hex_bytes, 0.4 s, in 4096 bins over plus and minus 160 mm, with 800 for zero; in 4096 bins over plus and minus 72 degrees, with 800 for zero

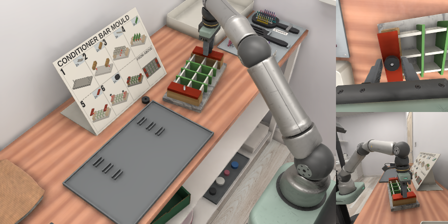R 164 971 1282, 0 100 0, -47 0 -88, 42. Camera 1062, 0 72 69, 100 0 0

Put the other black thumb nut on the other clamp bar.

7C988066A8008017929F5
